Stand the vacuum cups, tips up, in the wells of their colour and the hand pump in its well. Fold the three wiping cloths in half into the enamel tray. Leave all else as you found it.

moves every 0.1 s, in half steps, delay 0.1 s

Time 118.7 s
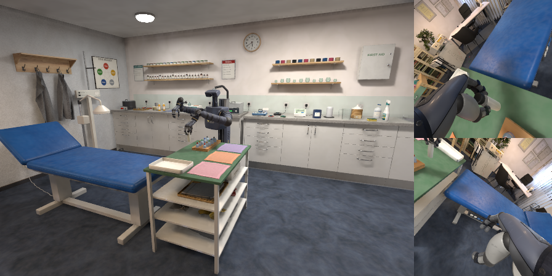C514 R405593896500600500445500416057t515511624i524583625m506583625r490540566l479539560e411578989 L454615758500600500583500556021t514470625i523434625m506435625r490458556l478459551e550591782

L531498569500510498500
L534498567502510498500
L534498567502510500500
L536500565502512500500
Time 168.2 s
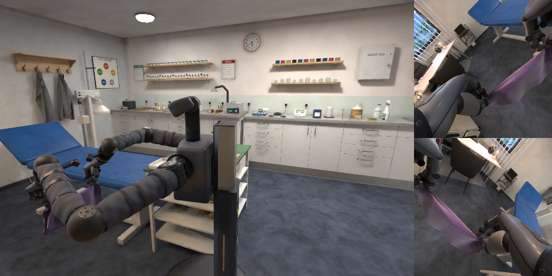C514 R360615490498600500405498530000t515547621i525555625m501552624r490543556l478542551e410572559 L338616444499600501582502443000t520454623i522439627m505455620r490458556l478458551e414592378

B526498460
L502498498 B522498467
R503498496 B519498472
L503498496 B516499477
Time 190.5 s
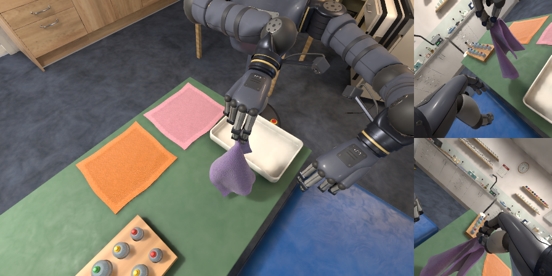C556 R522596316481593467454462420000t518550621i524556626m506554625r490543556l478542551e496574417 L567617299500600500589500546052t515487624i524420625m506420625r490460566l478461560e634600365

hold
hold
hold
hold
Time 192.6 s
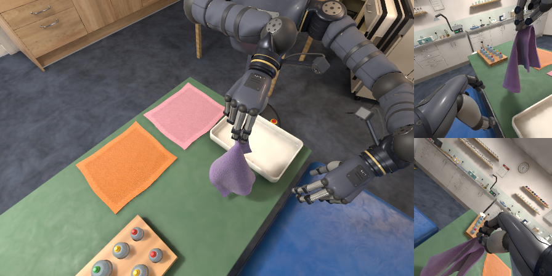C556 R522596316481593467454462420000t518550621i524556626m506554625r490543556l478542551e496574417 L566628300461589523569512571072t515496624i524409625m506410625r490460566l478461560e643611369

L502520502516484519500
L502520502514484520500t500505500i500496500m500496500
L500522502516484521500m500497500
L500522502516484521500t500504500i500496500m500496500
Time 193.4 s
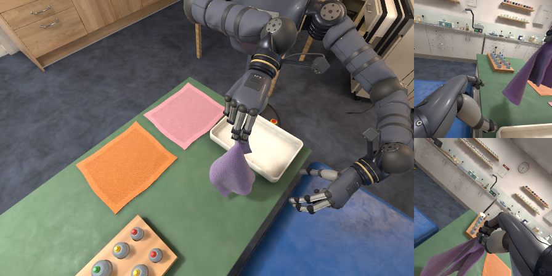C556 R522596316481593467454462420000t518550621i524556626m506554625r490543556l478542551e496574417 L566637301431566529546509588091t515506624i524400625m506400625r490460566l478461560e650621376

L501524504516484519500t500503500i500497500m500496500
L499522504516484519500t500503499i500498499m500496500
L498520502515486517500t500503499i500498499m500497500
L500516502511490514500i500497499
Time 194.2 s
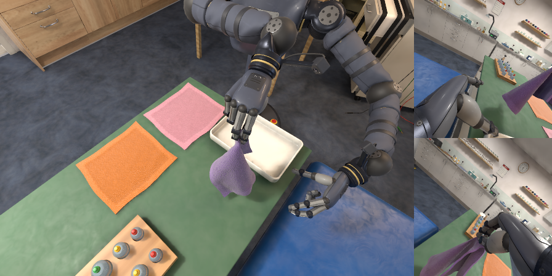C556 R522596316481593467454462420000t518550621i524556626m506554625r490543556l478542551e496574417 L565644301413542525528500596096t515512623i524395625m507394625r490460566l478461560e655629381

hold
hold
hold
hold
L500500502
hold
hold
hold
L500500500
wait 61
L491498504500496498500e506488499
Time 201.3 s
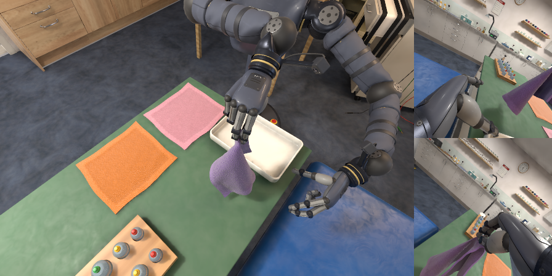C556 R522596316481593467454462420000t518550621i524556626m506554625r490543556l478542551e496574417 L565644302413543525528500596096t515512623i524395624m507394625r490460566l478461560e655629381

L479498510499494496500t500499500i500501500m500501500
L471496518499490494500
L461498521499486492500t500498501i500501500m500502500
L454496525498484490500
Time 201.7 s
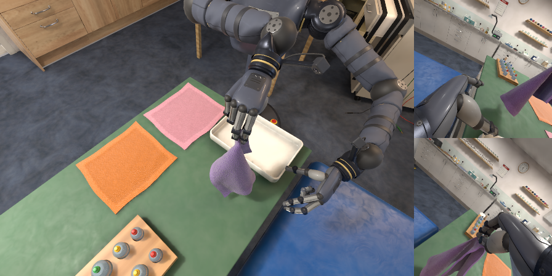C556 R522596316481593467454462420000t518550621i524556626m506554625r490543556l478542551e496574417 L560644304413546519522500598096t515511623i523399626m506395625r490460566l478461560e656626381

L448496528498484490500t500498501i500497499m500502500
L452496525499486492500
L457496518499488492500i500497499
L459498512
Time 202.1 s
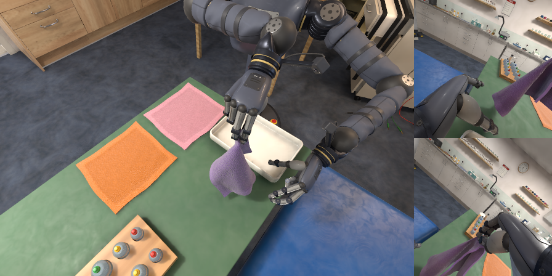C556 R522596316481593467454462420000t518550621i524556626m506554625r490543556l478542551e496574417 L549643309415552509511500599096t515509624i523400626m506397625r490460566l478461560e656620379

L462500505t500499500m500501500
L464502503
L464500503t500499500i501498499m500501500
L464500505i501496499m500501500
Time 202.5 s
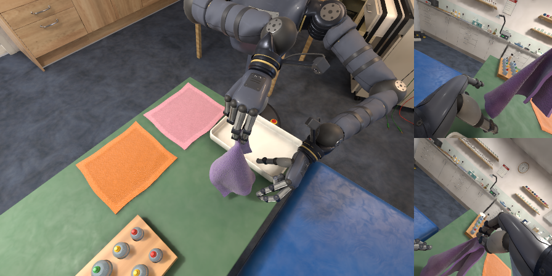C556 R522596316481593467454462420000t518550621i524556626m506554625r490543556l478542551e496574417 L541643310416553508509500600094t515508624i523401626m506398625r490460566l478461560e651623377

L466500504i500498499m500501500e475506488
L470502503i500495498e478504490
L476502502i500500499
L486502501
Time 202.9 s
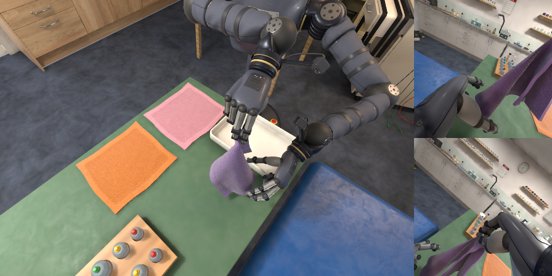C556 R522596316481593467454462420000t518550621i524556626m506554625r490543556l478542551e496574417 L534643311416553508509500600095t515508624i524398625m506398625r490460566l478461560e646624374

hold
L500498500
Lt500497500i500503500m500503500
Lt500495501i500504501m500502500
Lt500497500i500504500m500502500
Lt500498500i500502500m500501500
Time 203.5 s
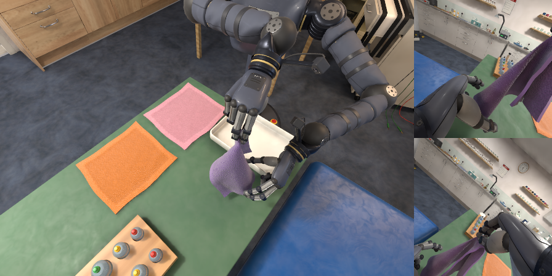C556 R522596316481593467454462420000t518550621i524556626m506554625r490543556l478542551e496574417 L533644311416553508509500600088t515504625i524402625m506400625r490460566l478461560e644625374

Lt500494501i500504500m500504500r500500499l500500499
Lt500499500i500501500m500501500r499500500l501500500
Lt500495500i500504500m500503500r500500499l501500499
Lt500501499i500502500m500503500r500500501l500500501
Lt500499500i500502500m500502500l500501500
Lt500493501i500504501m500505500r500500499l500500499
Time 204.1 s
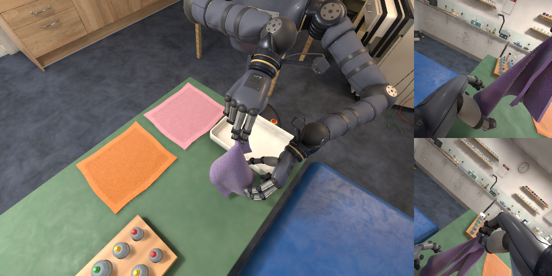C556 R522596316481593467454462420000t518550621i524556626m506554625r490543556l478542551e496574417 L533644311416553508509500600079t515500624i524408625m506405625r490460566l479461560e644625374

Lt500498500i500501500m500501500r500500499l501500500
Lt500495500i500503500m500503500l500500499
Lt500503499i500499499m500501500r500500501l500500501
Lt500496500i500502500m500505500r500499500l500500499
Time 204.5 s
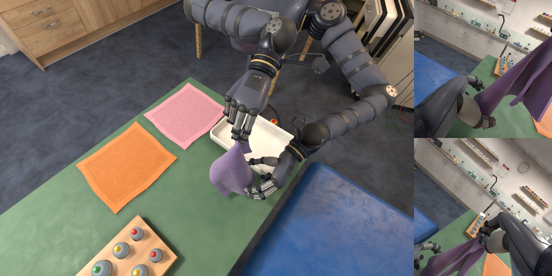C556 R522596316481593467454462420000t518550621i524556626m506554625r490543556l478542551e496574417 L533644311416553508509500600071t515495625i524410625m506408625r490460565l479461559e644625374

Lt499500500i500502500m500502500r500500501l500500501
Lt500498500
Lt500494500i500505500m500503500r500500499l500500499
Lt500500499i500501500m500501500r499500500l501500500
Lt500495500i500504500m500504500r500500499l501500499
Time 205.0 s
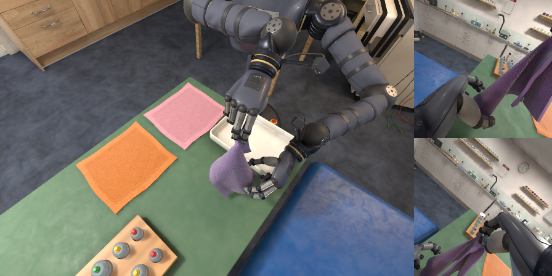C556 R522596316481593467454462420000t518550621i524556626m506554625r490543556l478542551e496574417 L533644311416553508509500600066t515493625i523413625m506411625r490460566l478461559e644625374

Lt500490499i500507500m500507499r500500497l501500497
Lm500507499
Lt500490499i500507499m500507499r500500497
Lt500494500i500505500m500506500r500500498l500500498
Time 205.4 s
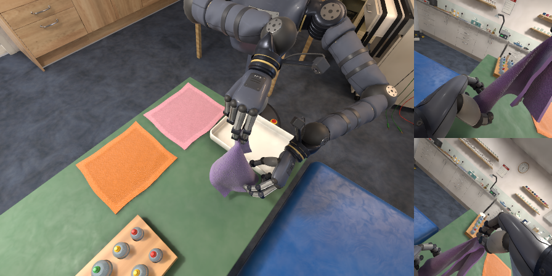C556 R522596316481593467454462420000t518550621i524556626m506554625r490543556l478542551e496574417 L533644311416553508509500600050t515484624i523420625m506418624r490460563l479461557e644625374

Lt500498500i500502500m500503500r500500499l500500499
Lt500505501i500497501m500499501r500500502l500500502
Lt500508501i500495500m500496501l500500502
Lt500508501m500496501
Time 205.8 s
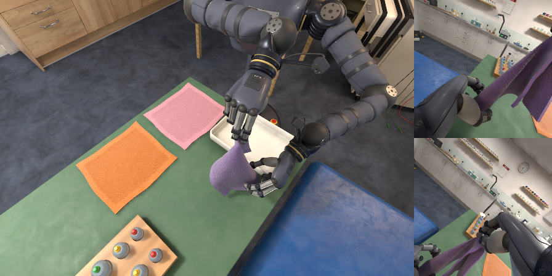C556 R522596316481593467454462420000t518550621i524556626m506554625r490543556l478542551e496574417 L533644311416553508509500600042t515480624i523423625m506423625r490460562l479461556e644625374

Lr500500502l500500502
Lt500502500i500499500r500500502
Lr500500502
Lt500497499i500502500m500503499l500500501
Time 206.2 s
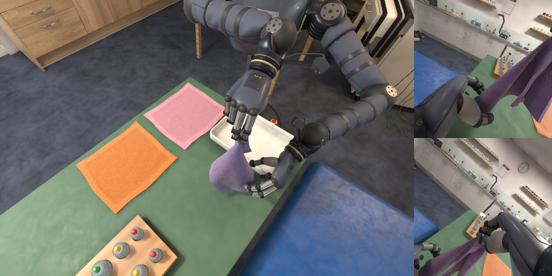C556 R522596316481593467454462420000t518550621i524556626m506554625r490543556l478542551e496574417 L533644311416553508509500600054t515487625i524419625m506419625r490460565l478461559e644625374

Lt500494499
Lt500489499i500505500m500505499r500500497l501499498
Lt501485498i500507499m500506499
Lt501487498i500507499m500506499r500500497l501499497
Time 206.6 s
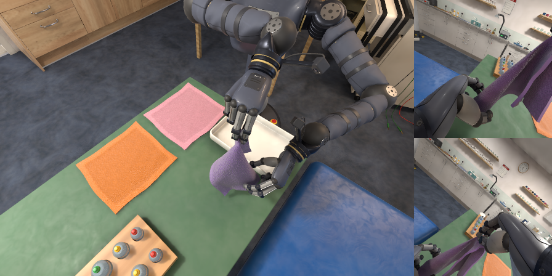C556 R522596316481593467454462420000t518550621i524556626m506554625r490543556l478542551e496574417 L533644311416553508509500600041t515479624i523423625m506423624r490460564l479461558e644625374

Lt500491498i500507499m500506499r500500497l501500498
Lt500495499i500505500m500505500r500500497l500500498
Lt500496500i500504500m500505500r500500497l500500498
Lt500496500i500504500m500504500r500500497l500500498
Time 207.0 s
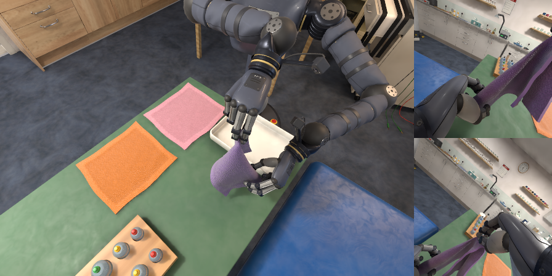C556 R522596316481593467454462420000t518550621i524556626m506554625r490543556l478542551e496574417 L533644311416553508509500600022t516468622i523431624m506431624r490460561l479460555e644625374

Lt500495500i499504500m500504500l500499498
Li499504500m500504500r500499498l500499498
Lt500495499i500505499m500505499l500499498
Lt500496499m500504499r500499498
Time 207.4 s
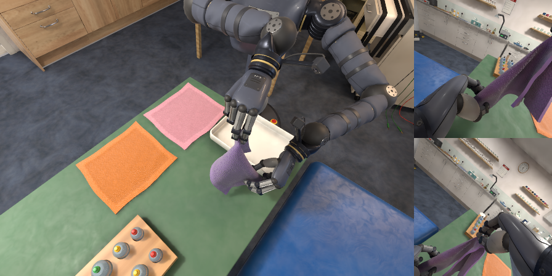C556 R522596316481593467454462420000t518550621i524556626m506554625r490543556l478542551e496574417 L533644311416553508509500600012t516463622i523436624m506436624r490460558l478459552e644625374

Lt500495499i500504500m500504500r499499499l500499499
Lm500503500
Lt500497499i500503500m500503500r500498499
Lt500495499i500504499m500504499
hold
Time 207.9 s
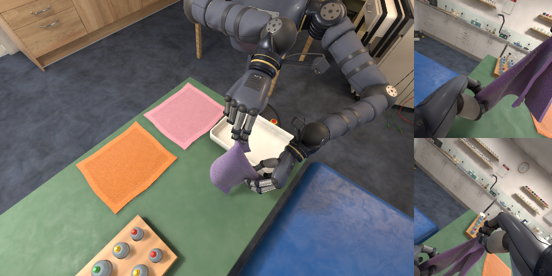C556 R522596316481593467454462420000t518550621i524556626m506554625r490543556l478542551e496574417 L533644311416553508509500600005t516459621i523440624m506440623r490458556l478458551e644625374

Li499504499
Lt500494498m500504499r499500500
Li499505499
hold
hold
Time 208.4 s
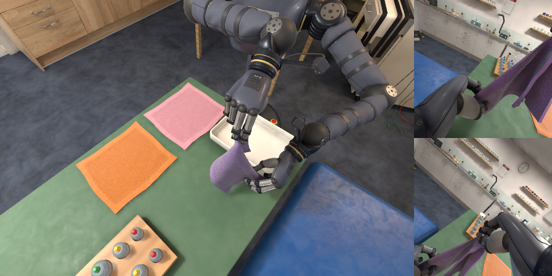C556 R522596316481593467454462420000t518550621i524556626m506554625r490543556l478542551e496574417 L533644311416553508509500600003t516459622i523441625m506441624r490457556l478458551e644625374

Lt500493498m499504499
R498498502 L502498500
R497498507502500500500 L504496499497502496500
R492498512504500497500 L504490501496506491500i500505498m500505498
R487498519506500497500 L506486501494510487500
R484498521506502497500 L510484498491510485500t501492497
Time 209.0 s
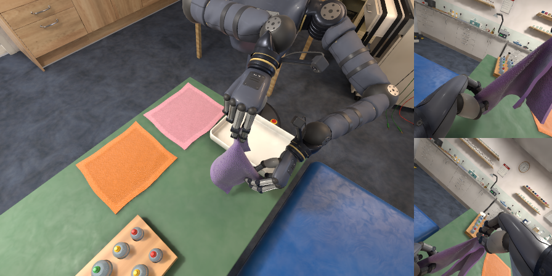C556 R521596317482593468454464419000t518550621i524556626m506554625r490543556l478542551e494573418 L533643311417556508511501599003t516459622i523442625m506441624r490457556l478458551e645624373

R486498523506502497500 L510482498491512485500
R486500523506500497500 L510480498493512485500i499505499
R486500521506500497500 L510480498493512483500
R484502521506500497500 L510480498491512483500
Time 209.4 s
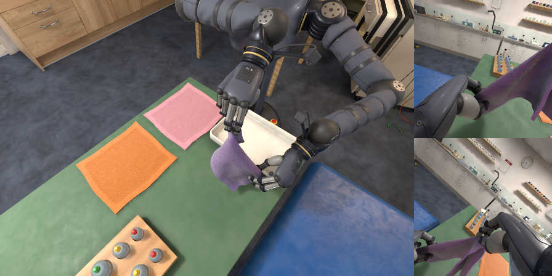C556 R518595322484595472453468418000t518550621i524556626m506554625r490543556l478542551e489573419 L536639311425565512520506598003t516459622i524442625m506442624r490457556l478458551e645619372

R486504523506500497500 L508480499491512483500m500505498
R486504523508500497500e477494510 L508480501493512483500i499505498
R486504521508500497500e479494510 L506478501493512483500
R486504521506502497500e481498508 L506478501491512483500
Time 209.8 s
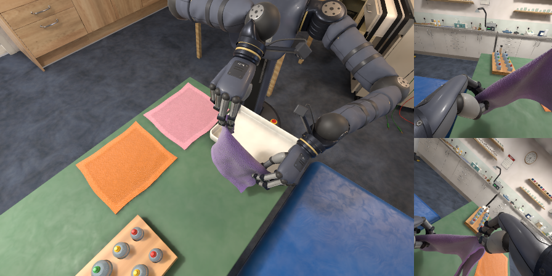C556 R515596327486596477452473417000t518550621i524556626m506554625r490543556l478542551e483572421 L538635310435575514530509595002t517459622i523442625m506442624r490457556l478458551e644614370

R488508521505502495500e479502508 L506480501491512485500
R490510520506500497500 L506480501491512485500
R490510520506500497500 L506480501491512483500
R489510518506500497500 L505478503491512483500
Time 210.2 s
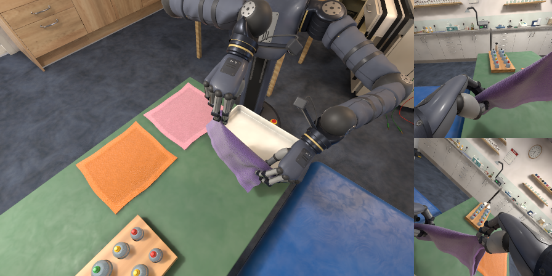C556 R512598332489597481451478416000t518550621i524556626m506554625r490543556l478542551e478572423 L540631310446583514540511591002t517459622i523442625m506442624r490457556l478458551e643611369

R487510519506500497500 L505480503493512483500
R490512520508500497500t498505498 L505480503493512483500
R489514518508502497500 L503480504491512485500
R491516518506502497500 L503480504491512485500
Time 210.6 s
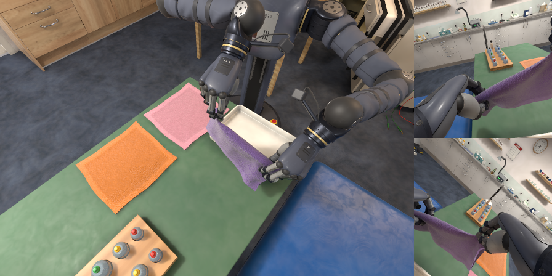C556 R510601336491598485450483415000t518550621i524556626m506554625r490543556l478542551e474573425 L542627311459590513550511586002t517460622i523442625m506442624r490457556l478458551e640607367

R491516518506500497500 L503480504491512483500
R491516518506500497500 L501482506493512483500
R493518516506500497500 L501482506493512483500e487478494
R495518515506500497500 L501480506491512483500e491474496
